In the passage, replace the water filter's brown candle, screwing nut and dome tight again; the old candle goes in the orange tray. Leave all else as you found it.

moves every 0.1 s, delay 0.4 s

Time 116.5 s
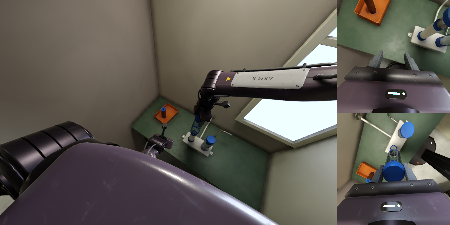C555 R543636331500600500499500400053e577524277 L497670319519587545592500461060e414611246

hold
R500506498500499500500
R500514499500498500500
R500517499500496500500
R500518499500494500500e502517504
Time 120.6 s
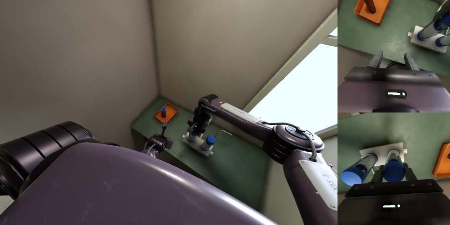C555 R543672331500600500430500572053e582575274 L497670319519587545592500461060e414611246

R501500497500555500500
R501500497500555500500
R501500497500555500500
R501500497500555500500
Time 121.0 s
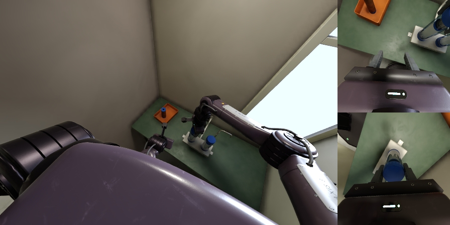C555 R543672331500600500506500600053e581580272 L497670319519587545592500461060e414611246

R501500497500555500500
R501500497500555500500
R501499497500555500500
R501499497500555500500
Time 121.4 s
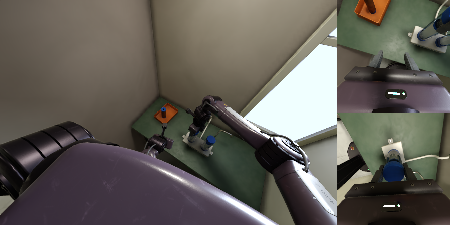C555 R543672331500600500578500563053e580585269 L497670319519587545592500461060e414611246

R501499497500555500500
R501499497500551500500e495505499
R501499497500532500500
hold
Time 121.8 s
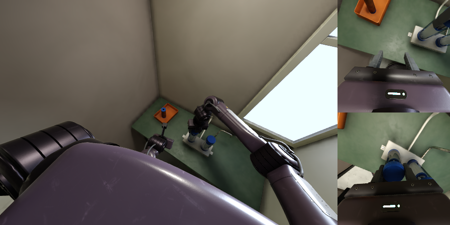C555 R543672331500600500599500485053e578590267 L497670319519587545592500461060e414611246

hold
hold
R500499497500501500514
hold
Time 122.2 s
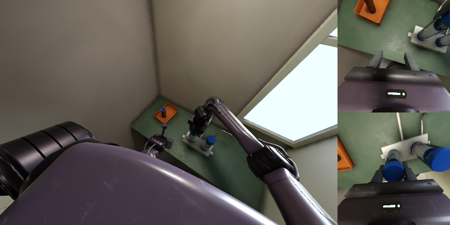C555 R543672331500600500568500426053e577593265 L497670319519587545592500461060e414611246

hold
hold
R501499499500500500500
hold
R500499500500487500500
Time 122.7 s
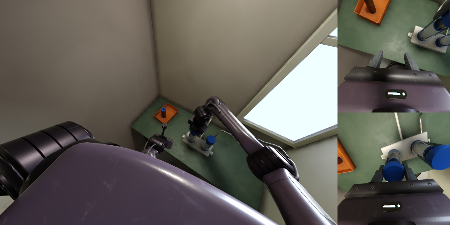C555 R543672331500600500566500425053e577593265 L497670319519587545592500461060e414611246

R500499499500465500500
R500499498500450500500
R501499498500446500500
R501498499500446500500
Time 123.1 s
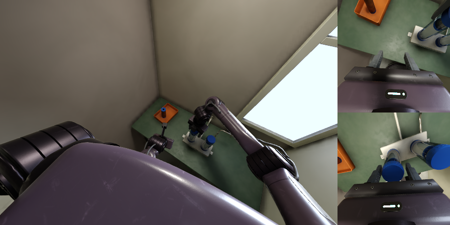C555 R543673331500600500566500425067e577593266 L497670319519587545592500461060e414611247

R501499499500446500500
R500500498500445500500
R500499499500445500500
R501499499500446500500
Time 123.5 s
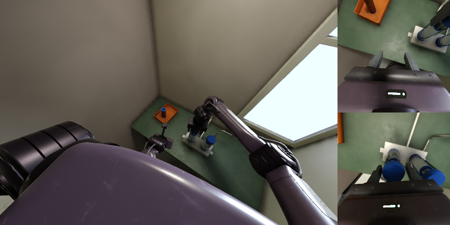C555 R543673331500600500598500482067e578590267 L497670319519587545592500461060e414611246

R500499499500445500500
R500499498500445500500e502486507
R500499498500446501500
R501499499500446500500
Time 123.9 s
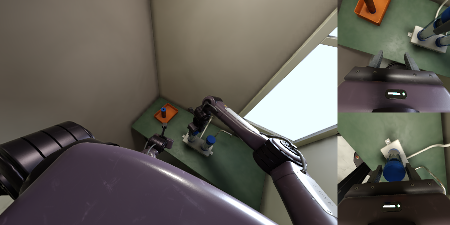C555 R543673331500600500579500561067e580586270 L497670319519587545592500461060e414611246

R501499499500445500500
R500499499500445500500
R500499498500446500500
R499499498500446501500
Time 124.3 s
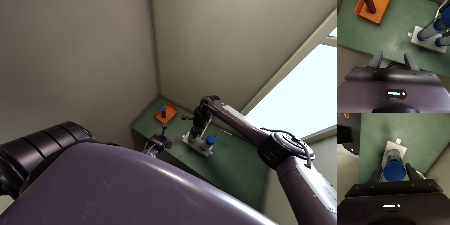C555 R543672331500600500508500600067e581580272 L497670319519587545592500461060e414611246

R500499499500445501500
R500499499501445500500e498482507
R500499499501445500500
R501499499500446500500
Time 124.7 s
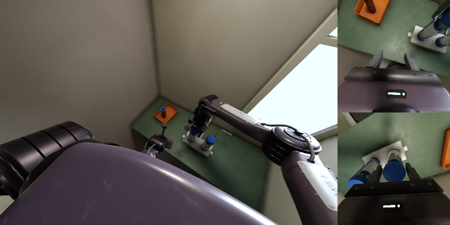C555 R543673331501600500431501573067e581575274 L497670319519587545592500461060e414611246

R500499498500446500500
R500499498500445500500
R501500499500445500500
R500499499500446500500
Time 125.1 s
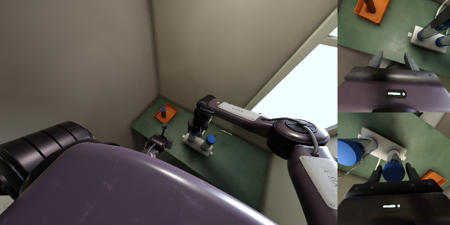C555 R543672331500600500400500497067e581568277 L497670319519587545592500461060e414611246

R500499499500446500500
R500499498500445500500e493490504
R500499498500445500500
R501499499500446501500
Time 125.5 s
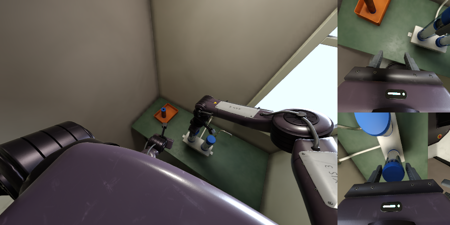C555 R543673331500600500428500431067e578561280 L497670319519587545592500461060e414611246

R501500499500446501500
R501500498500458500500
R500499498500480500500
hold
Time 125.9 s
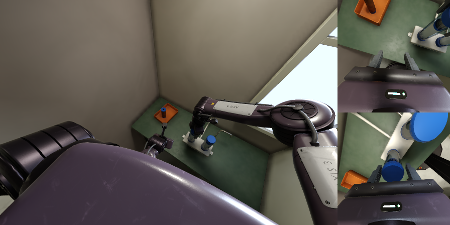C555 R543673331501600500513500401067e575555282 L497670319519587545592500461060e414611246

R501499499
R501499499500501500460
R501499499500500500460
R500499499500500500460
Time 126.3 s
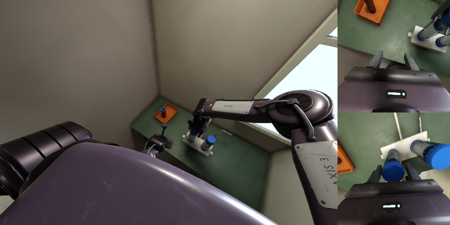C555 R543673330500600500566500425067e571550283 L497670319519587545592500461060e414611246

hold
hold
R501500498501500500460
R501500498501500500490
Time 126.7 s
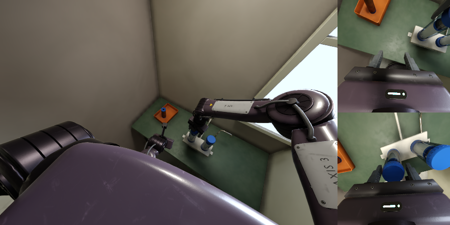C555 R543673331500600500567500425067e571551283 L497670319519587545592500461060e414611246

R501500498501500500490
R501500498501513500490
R501500498500535500500
R501500498500550500500
R501500498500554499500
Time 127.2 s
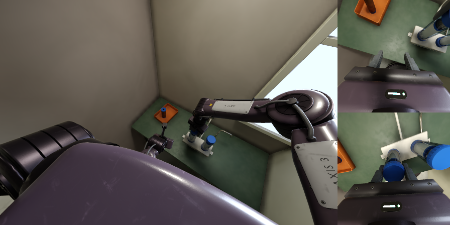C555 R543673331500600500566500425053e571550283 L497670319519587545592500461060e414611246

R501500498500555499500
R501500497500555499500
R501500497500554499500
R501500497500554499500
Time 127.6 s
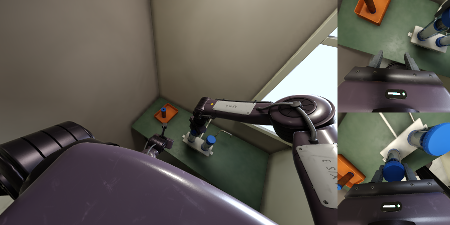C555 R543673331500600500527500404053e575554282 L497670319519587545592500461060e414611246

R501500497500555499500
R501500497500555500500
R501500497499555500500
R501500497499555500500
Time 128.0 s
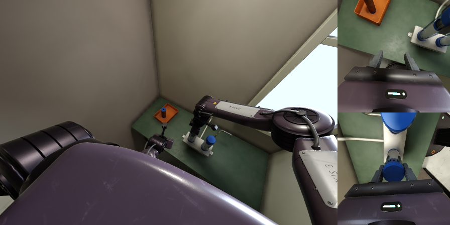C555 R543673331499600500456500410053e579562279 L497670319519587545592500461060e414611246

R501500497499554500500
R500500497499554500500
R500500497499555500500
R500500497499555500500
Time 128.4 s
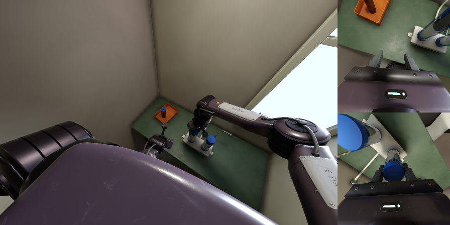C555 R543673331500600501404500473053e581569276 L497670319519587545592500461060e414611246

R500500497499555500500
R500500497499554500500
R500500497500554501500
R500500497500555501500
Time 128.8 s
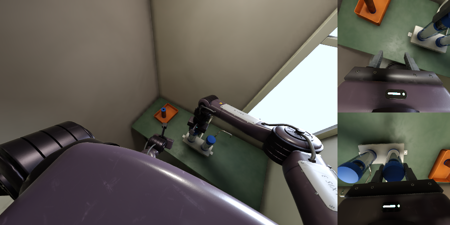C555 R543673331500600501422500562053e582576274 L497670319519587545592500461060e414611246

R500500497500555501500
R500500497500555501500
R500500497500555501500
R500500498500554501500
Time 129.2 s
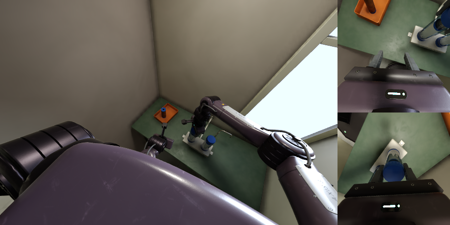C555 R543673331501600500493500600053e581582271 L497670319519587545592500461060e414611246

R500500498500554501500
R500500498500555500500
R500500498500555500500e496507497
R500500498501555500500
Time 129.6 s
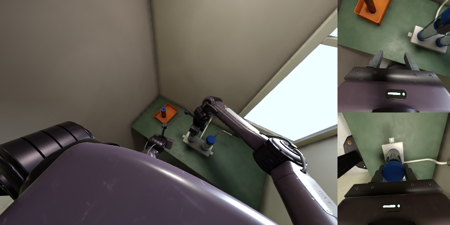C555 R543673331501600500570500571053e580587269 L497670319519587545592500461060e414611246

R500500498501555500500
R501500498501555500500
R501500498501542500514
R501500498500520500500
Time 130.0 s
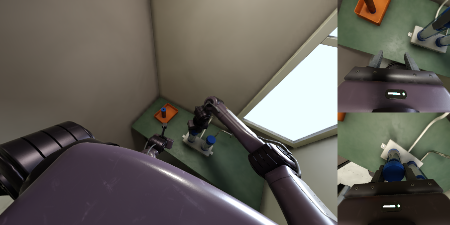C555 R543673331500600500600500496053e578591267 L497670319519587545592500461060e414611246

hold
hold
hold
hold
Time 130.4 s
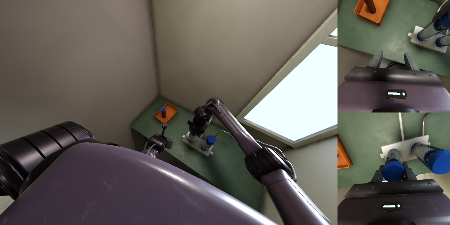C555 R543673331500600500569500428053e576595265 L497670319519587545592500461060e414611246

hold
hold
hold
hold
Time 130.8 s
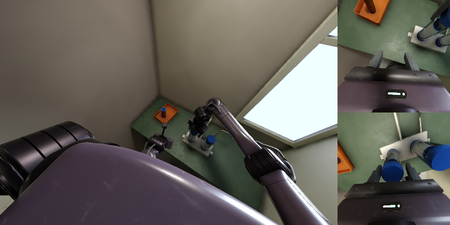C555 R543673331500600499566500425067e575595265 L497670319519587545592500461060e414611247

hold
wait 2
R500499499
hold
hold
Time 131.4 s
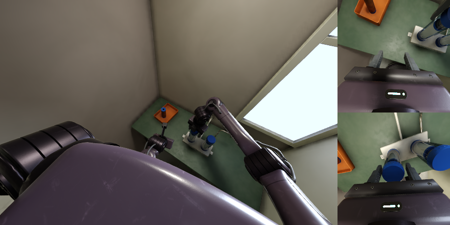C555 R543673331500600500566500425067e575595265 L497670319519587545592500461060e414611247

R500499499501478500500
R500499499501457500500
R500499498500450500500
R500499498500449500500
R500499499500449500500
R500499499500449500500
R500499498500449500500
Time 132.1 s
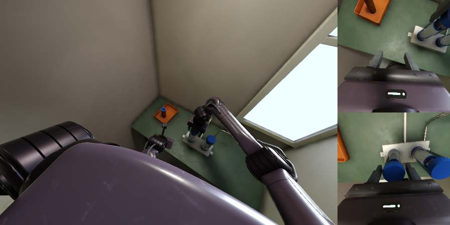C555 R543673331500600500587500450067e576594266 L497670319519587545592500461060e414611247

R501499498500449500500e504487507
R500499498500449500500
R500499499500449500500
R500499499500449500500
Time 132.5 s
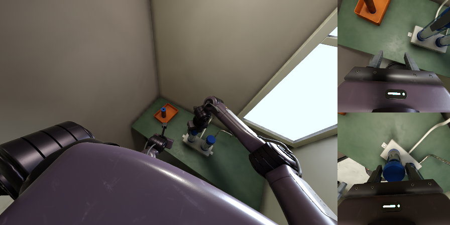C555 R543673331500600500597500526067e578590268 L497670319519587545592500461060e414611247

R501499499500449500500
R501499498500449500500
R500499498500449501500
R500499498500449501500
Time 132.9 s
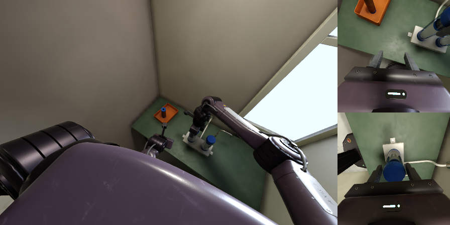C555 R543673331500600500550500586067e580585270 L497670319519587545592500461060e414611247

R500499499501449500500
R500499499501449500500
R500499498500449500500
R500499499500449500500
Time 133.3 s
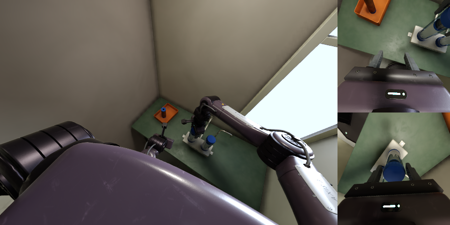C555 R543673331500600500484500599067e581580272 L497670319519587545592500461060e414611246

R500499499500449500500e496484508
R500499499500449500500
R500499499500450500500
R500499498500450501500
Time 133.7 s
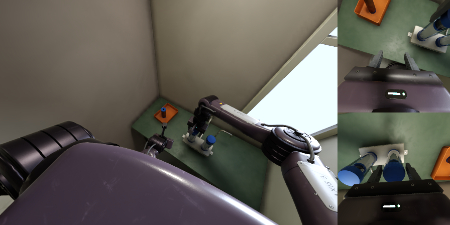C555 R543673331500600500419500559067e581575274 L497670319519587545592500461060e414611246

R500499498500449501500
R501499498500449500500
R500499499500449500500
R500499499500449500500
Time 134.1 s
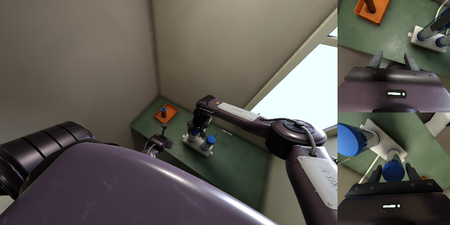C555 R543673331500600500403500475067e580569277 L497670319519587545592500461060e414611246

R500499499501453500500
R501499498501471500500
R501499498500490500500
hold
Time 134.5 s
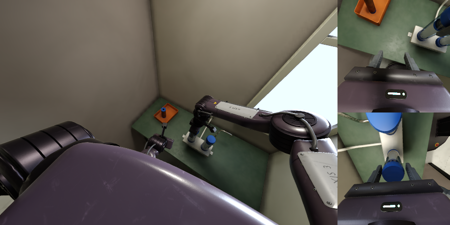C555 R543673331500600500449500414067e578562280 L497670319519587545592500461060e414611246

R500500499500500500460
R500500499500500500460
R500499498500501500460
hold
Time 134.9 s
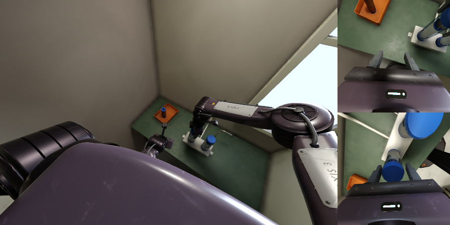C555 R543673331500600500492500400067e577558281 L497670319519587545592500461060e414611246

hold
R501499499500500500460
R501499497500500500490
R501499497500500500490
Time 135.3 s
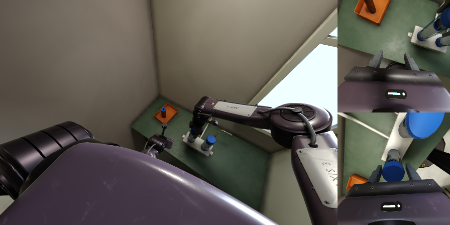C555 R543673331500600500492500400067e576559281 L497670319519587545592500461060e414611246

R501499498500503500490
R500499498500522500500
R500499498500543500500
R501500497500551501500
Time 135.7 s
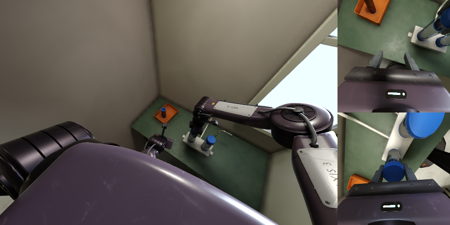C555 R543673331500600500491500400053e576558281 L497670319519587545592500461060e414611246

R501500497500552501500
R500500497500553500500
R500499497500553500500
R500499497500553500500
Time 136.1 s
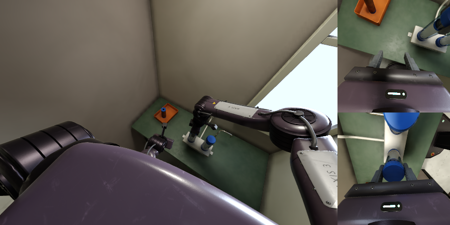C555 R543673331500600500451500413053e577561280 L497670319519587545592500461060e414611246

R500500497500553500500
R500500497500553500500
R500500497500553500500
R500500497500553500500
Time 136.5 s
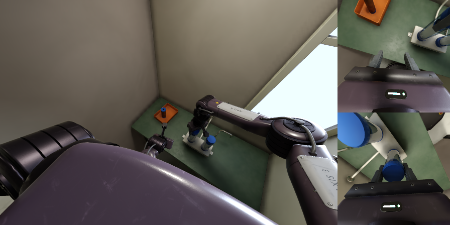C555 R543673331500600500403500475053e580568277 L497670319519587545592500461060e413611246

R499500497500552500500
R499500497500552500500
R499500497500553500500
R499500497500553500500
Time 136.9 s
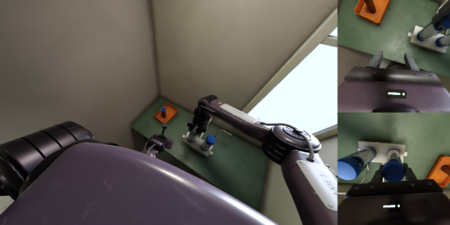C555 R543673331500600500415500553053e581575274 L497670319519587545592500461060e413611246

R499500497500553500500e497509497
R499500497500553500500
R499500497500553500500
R499500498500552500500
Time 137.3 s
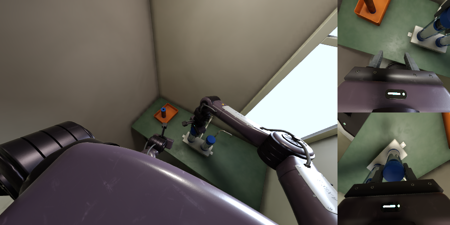C555 R543673331500600500469500595053e580581272 L497670319519587545592500461060e413611246

R499500498500552500500
R499500498500553500500
R499500498500552500500
R499500498500545500490
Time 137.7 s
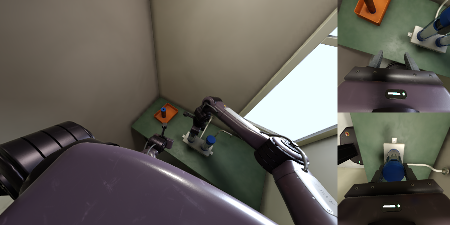C555 R543673331500600500556500583053e580585270 L497670319519587545592500461060e413611246

R499500498500537500490
R499500498500534500490
R499500498500533500500
R500500499500533500500
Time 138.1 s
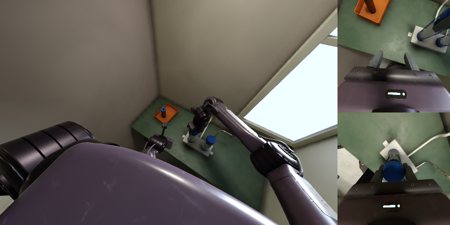C555 R543673330500600500596500529054e578589267 L497670319519587545592500461060e413611246

R500500499501534500500
R500500500501526500500
hold
hold
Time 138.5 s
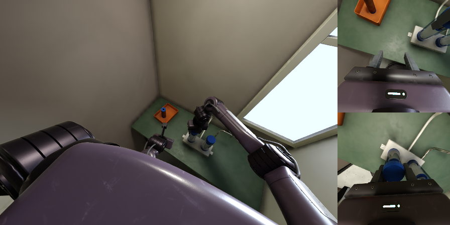C555 R543674330500600499600500495054e577591266 L497670319519587545592500461060e413611246

hold
hold
R500500500500509500524
hold
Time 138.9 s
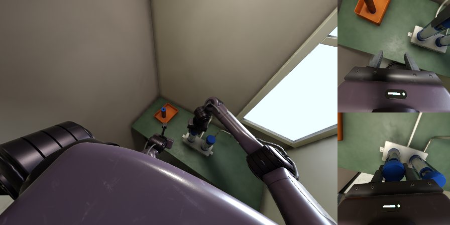C555 R543674331500600500597500476053e577593266 L497670319519587545592500461060e414611247

hold
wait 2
R500499498
R500497498500501500500
R501490498501497500500
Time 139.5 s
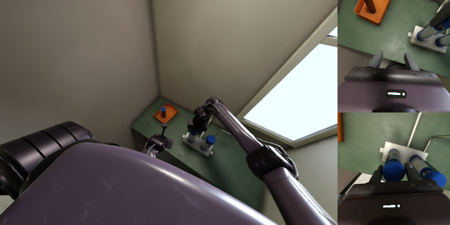C555 R543674331500600500596500472067e576593266 L497670319519587545592500461060e414611247

R500482499501492500500e508487506
R500472499500487500500e516467515
R501464498500484500500e520456518
R505466489500485500500e524459510
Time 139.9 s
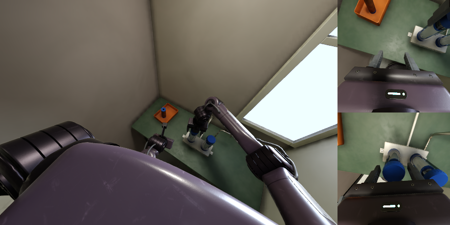C555 R543673331500600500595500470077e576593266 L497670319519587545592500461060e414611246

R508471479499487500500e526467501
R512474468499489500500e531471493
R515475461500489500500e535469487
R513480464500491500500e529471487
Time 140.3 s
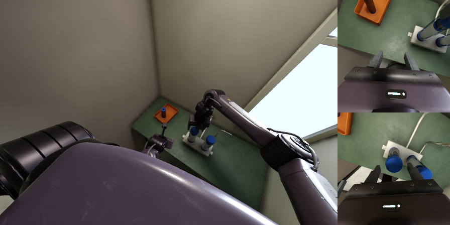C555 R543660330500600501599500489077e583581270 L497670319519587545592500461060e414611246

R509486473499494500500e519477490
R505492484499496500500e511484494
R502495492e505489498
hold
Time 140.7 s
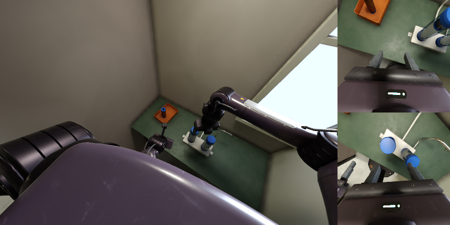C555 R548649317500600501600500506077e597567267 L497670319519587545592500461060e414611246

hold
hold
R500499498
hold
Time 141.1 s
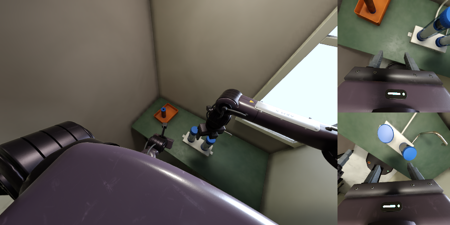C555 R550646311500600500599500511077e603559264 L497670319519587545592500461060e414611247

hold
hold
hold
hold
hold
